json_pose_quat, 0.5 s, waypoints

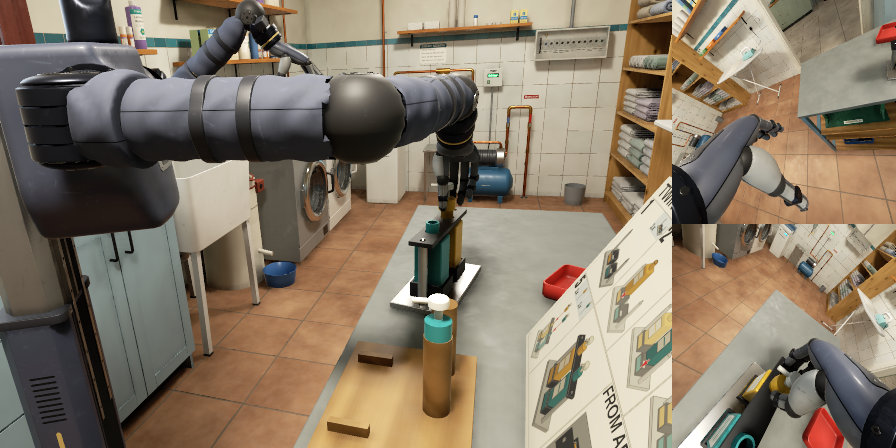R 618 -30 165, -4 0 -100, 51 86 -3, 24, tips 15 25 124, 21 64 125, 5 66 125, -13 60 122, -28 62 110. L 417 446 346, 0 0 -100, -100 0 0, 96, tips 15 12 123, 21 -106 124, 4 -106 125, -13 -107 122, -28 -104 102. Base. Camera 250 -839 425, 18 93 -32, 98 -21 -5
{"right": {"position": [0.618, -0.030, 0.165], "rotation": [0.021, -0.267, -0.963, 0.008], "gripper": 0.024, "thumb": [0.015, 0.025, 0.124], "index": [0.021, 0.064, 0.125], "middle": [0.005, 0.066, 0.125], "ring": [-0.013, 0.060, 0.122], "little": [-0.028, 0.062, 0.110]}, "left": {"position": [0.417, 0.446, 0.346], "rotation": [0.000, -0.707, 0.707, 0.000], "gripper": 0.096, "thumb": [0.015, 0.012, 0.123], "index": [0.021, -0.106, 0.124], "middle": [0.004, -0.106, 0.125], "ring": [-0.013, -0.107, 0.122], "little": [-0.028, -0.104, 0.102]}, "base": [0.000, 0.000, 0.000]}

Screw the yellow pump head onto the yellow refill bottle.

{"right": {"position": [0.617, -0.030, 0.166], "rotation": [0.023, -0.267, -0.963, 0.009], "gripper": 0.010, "thumb": [0.016, 0.036, 0.122], "index": [0.020, 0.060, 0.124], "middle": [0.004, 0.063, 0.124], "ring": [-0.013, 0.061, 0.122]}, "left": {"position": [0.418, 0.446, 0.346]}}
